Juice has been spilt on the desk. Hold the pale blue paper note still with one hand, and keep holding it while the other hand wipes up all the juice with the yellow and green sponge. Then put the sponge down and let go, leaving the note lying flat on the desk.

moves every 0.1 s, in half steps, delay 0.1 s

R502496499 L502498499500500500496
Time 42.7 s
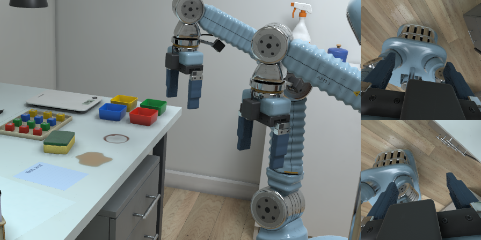C519 R507599570500600500450500587094e574581579 L545604499500600500450500587094e612583476

R496498501499498503500 L495500504499502503500
R487502506497496503500 L482502508500504506486
R471508514494492508500 L459506517498510513500
R456512519491488511500 L437512527498516520487
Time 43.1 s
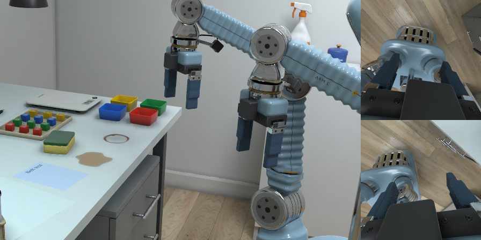C519 R504599571498600498448500585094e573581580 L541605501496600500453498588080e610583477

R438516524489484516500 L419516535498522526500
R425518529485480520500 L404518540497524530486
R418520531483476520500 L397518544496524533500
R414520532482476523500 L393520547497526535486
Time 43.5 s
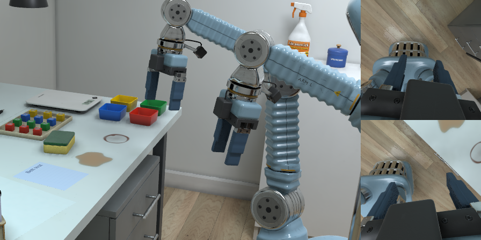C519 R490603577487598488437502578094e568583586 L523609508478598499468493594053e604584482

R414520532482476523500 L395520545498526534500
R414520532483478525500 L394518543498526534486
R414520532482476523500 L395518545497526535500
R414520532482476523500 L393516547497526535488
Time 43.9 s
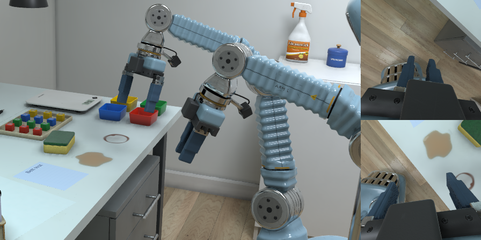C519 R472608583477593473425500566094e559585593 L502613518458591503487490599026e596587486

R412522535482476523500 L394518549497526535500
R412524535483478525500 L392520548497526535494
R412528535485478524500 L392524548497526535500
R412530535484478522500 L392526550498526534495
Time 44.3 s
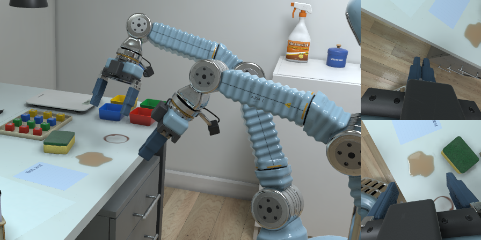C519 R457613589470586460416496555094e550589599 L483617526442581509504492600006e589590489

R412534535483478520500 L392530550498526532500
R416536534483480520500 L394532549498524532500
R423536529485482520500 L401534545499522530500
R435532525489486516500 L414534541500518525500
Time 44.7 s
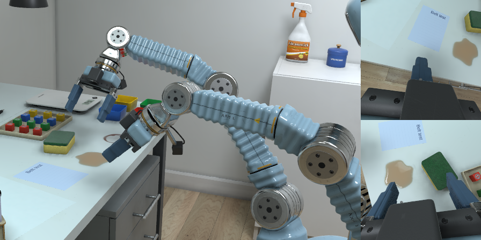C519 R438622597466576445410489541094e531603609 L460625537428567520523497597000e575599494

R452524520493490511500 L432526531500514519500
R466516513494494508500 L453518524499510515500
R482508508497496505500 L473508513
R492502502
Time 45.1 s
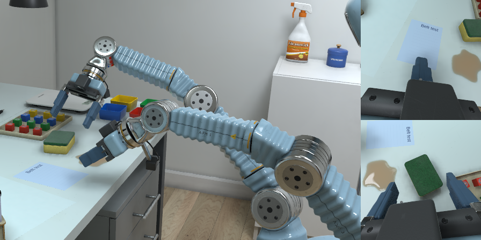C519 R430626600465571439408485537094e521613611 L449630542423559524531500595000e567606497

hold
hold
hold
hold
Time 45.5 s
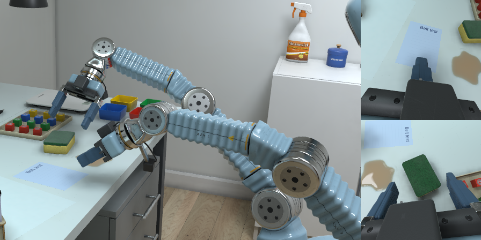C519 R429626600465571440408485536094e520613611 L448630542423559525530500595000e567606497

hold
R506494498 L504496499
R506492498 L504494499
hold
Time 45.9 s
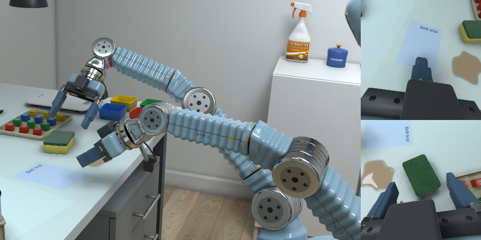C519 R430626600465571440408485536094e521613611 L449630542423559525530500595000e567606497

R504496499
hold
hold
R498502492 L494504500
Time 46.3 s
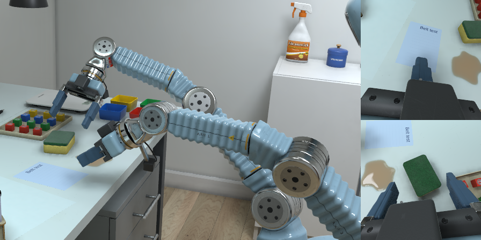C519 R430626600465571440408485536094e521613611 L449629542423559525530500595000e567606497

R491508484 L484512503
R481520473501498497500 L468524504
R475528468501498496500 L460530507
R480538471499498492500 L462536506
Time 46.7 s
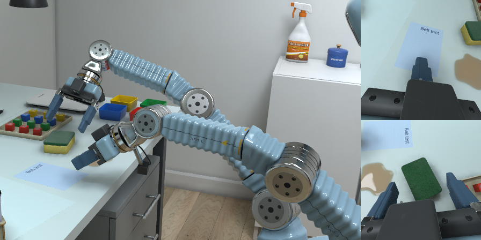C519 R426630596466572439407487535094e518615609 L443634543423559525530500595000e561613499

R491540480496498489500 L473534507501500502500
R499534485496500489500 L486526502
R503526489497500490500 L496522499
R504512492498500494500
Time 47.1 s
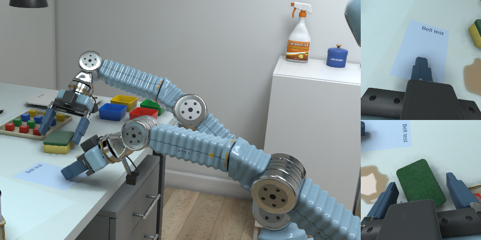C519 R425637593472573438407494535094e515618608 L439640544423558525531500595000e558617501

R503504497
L502508499
R502496499500500500460
R502496499500500500460
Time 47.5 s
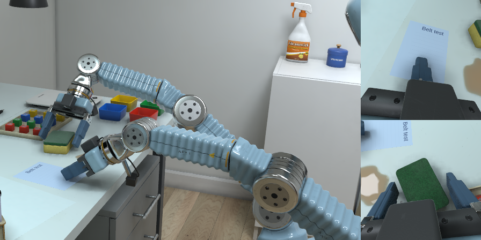C519 R425638592473573437406496535086e514619608 L439640544422558525531500595000e558617501

R502496499500500500464
hold
hold
hold
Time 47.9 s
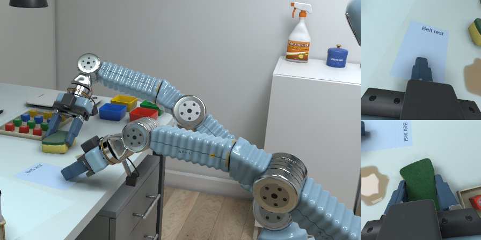C519 R425638592473573437406496535052e514619608 L439640544422558525531500595000e558617501

hold
R502498499500500500497
hold
hold
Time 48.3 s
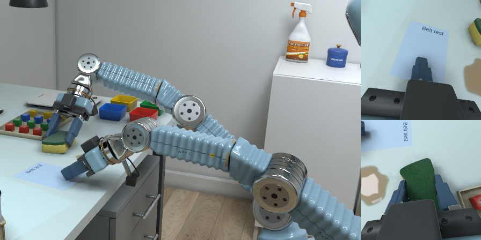C519 R425638592473573437406496535052e514619608 L439640544422558525531500595000e558617501

R506488498
R511476494
R519460487500504500500
R524450477500508500500e533464504
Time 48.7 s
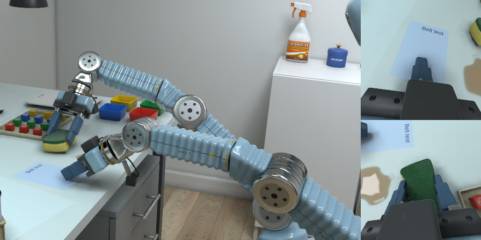C519 R426635591473573437407496536051e515617608 L439640544422558525531500595000e558617501

R531462458499516498500e565438506
R532484443499524496500
R533502439496526495500
R526510450497524497500
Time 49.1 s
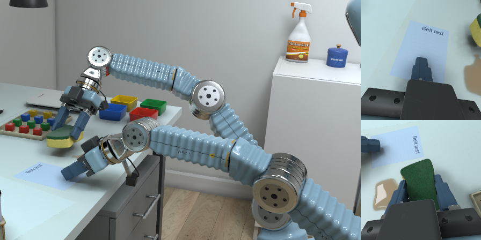C519 R432631582466573441412498548051e530604608 L439640544422558525531500595000e558617501

R518510465499518496500
R513506475499514498500
hold
hold
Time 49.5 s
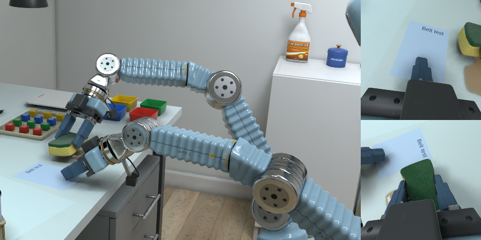C519 R434633576461573444418500557051e537598605 L439640544422558525531500595000e558617501

R502498499
hold
hold
R506506498
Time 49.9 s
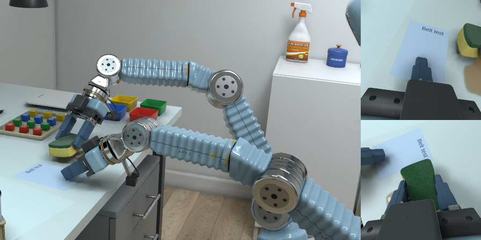C519 R434633576461573444418500557051e537598605 L439640544422558525531500595000e558617501

R511518496
R517526494
R522526491
R531516486
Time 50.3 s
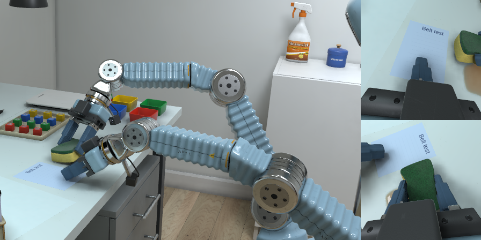C519 R436638575461573444418500557051e540596605 L439640544422558525531500595000e558617501

R541506483
R546502481
R550500479
R550500479
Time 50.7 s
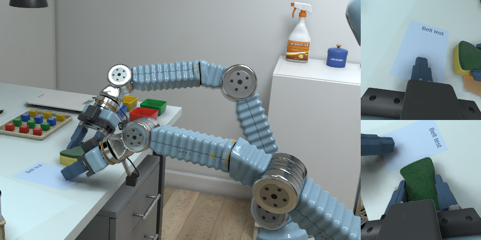C519 R443639572460573444418499557052e545592602 L439640544422558525531500595000e558617501

R550500479
R549500484
R547500491
R543500509
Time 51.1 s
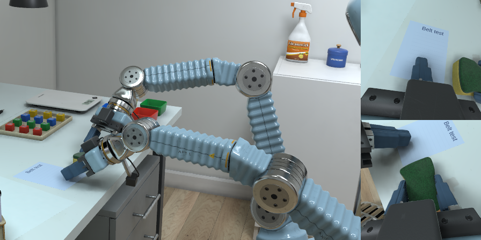C519 R453639569460573444418499557052e556587595 L439640544422558525531500595000e558617501

R534500527
R517500541
R500498544
R481500538
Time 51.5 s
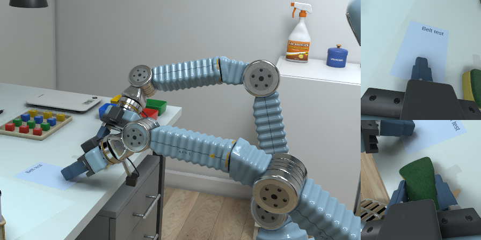C519 R457639574461573444418499557052e559586594 L439640544422558525531500595000e558617501

R467500528
R459500522
R454498521
R454498519
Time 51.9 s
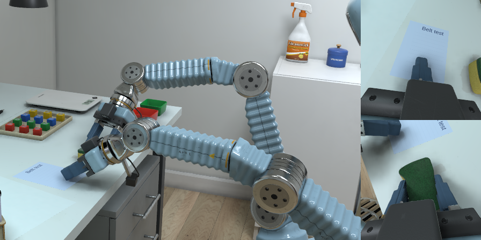C519 R450639580461573444418500557052e551589600 L439640544422558525531500595000e558617501

R454498519
R452494520
R451488522
R446474522
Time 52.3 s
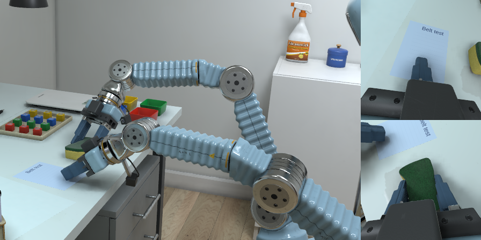C519 R440638584462573444417500556051e542595605 L439640544422558525531500595000e558617501

R446464522
R454464519
R469474514
R484484507
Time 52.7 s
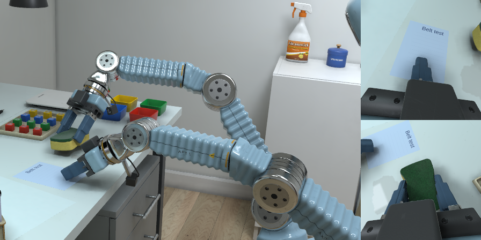C519 R431632588462573444418500557051e532602607 L439640544422558525531500595000e558617501

R494492502
hold
hold
hold
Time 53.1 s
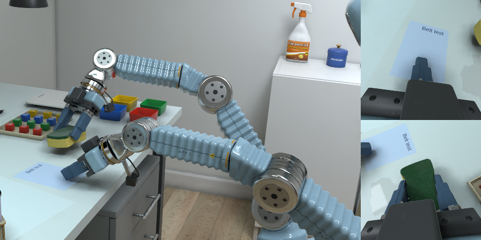C519 R430632588461573444418500557051e531603608 L439640544422558525531500595000e558617501

R497500505500496500500
R492504509500492500500
R487514517500486500500
R485520520500484500500
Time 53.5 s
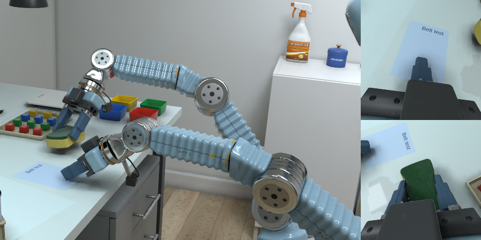C519 R429633589463573443416500554051e529605608 L439640544422558525531500595000e558617501

R489526516500488500500
R494524508500492500500
hold
R501504502
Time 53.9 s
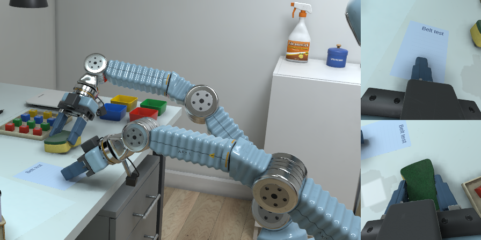C519 R427638592468573440412500547051e522611610 L439640544422558525531500595000e558617501

hold
hold
R502498499500500500540
R502498499500500500540
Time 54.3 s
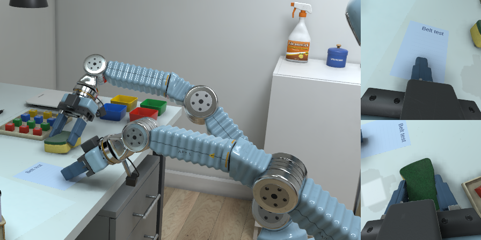C519 R427638592468573440412500547058e522612610 L439640544422558525531500595000e558617501

R502498499500500500536
hold
hold
hold
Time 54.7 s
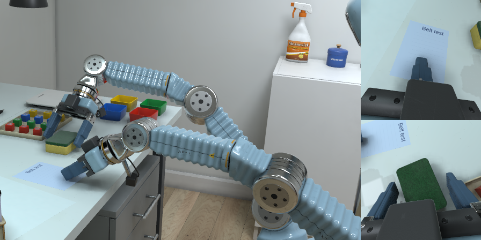C519 R427638592468573440412500547094e522612610 L439640544422558525531500595000e558617501

R504490501 L502502499
R506482506 L502490499
R512466517 L511472496499500498519
R519448527 L530450490
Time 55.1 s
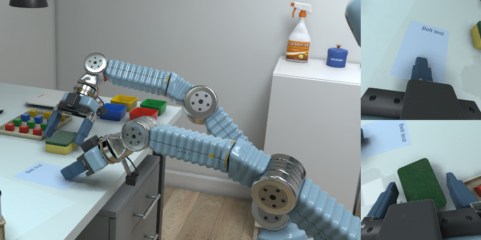C519 R427637593468573440412500547094e522612610 L438639544423559525530500595000e558618501

R535434529 L555438482500500500540
R554428524 L576436475500500500540
R567430518 L584442473500500500540
R568436514 L582448475500500500540
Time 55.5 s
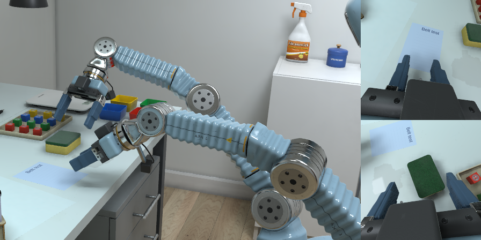C519 R437623599468573440412500547094e527608610 L451627540423558525530500595057e570603494

R551452509 L565462481499500498538
R538466507500500500500 L548472485
R524478503 L529482491
hold
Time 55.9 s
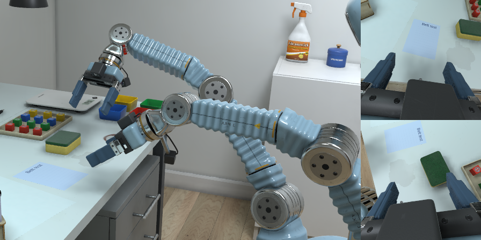C519 R444616601468573440412500547094e533603610 L461621537423559525530500595094e579595490

hold
hold
hold
hold
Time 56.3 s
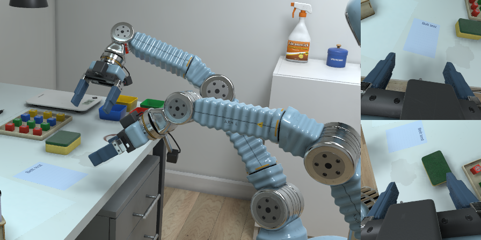C519 R445616601468573440412500547094e533602610 L462621537423559525530500595094e580595490

hold
hold
hold
hold
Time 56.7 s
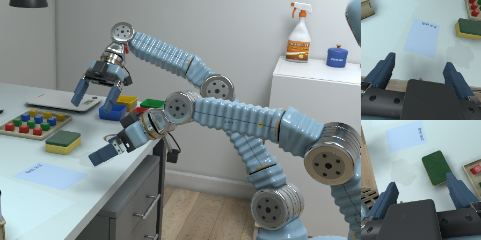C519 R445616601468573440412500547094e533602610 L462621537423559525530500595094e580595490

hold
hold
hold
hold
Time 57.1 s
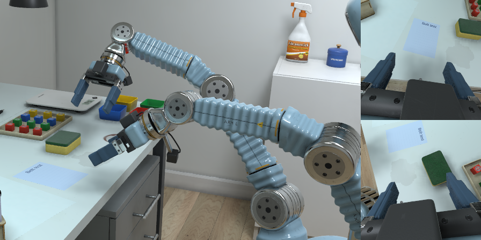C519 R445616601468573440412500547094e533603610 L462621537423559525530500595094e580595490

hold
hold
hold
hold
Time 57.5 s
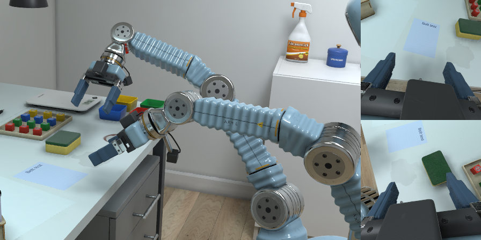C519 R445616601468573440412500547094e533602610 L462621537423559525530500595094e580595490

done
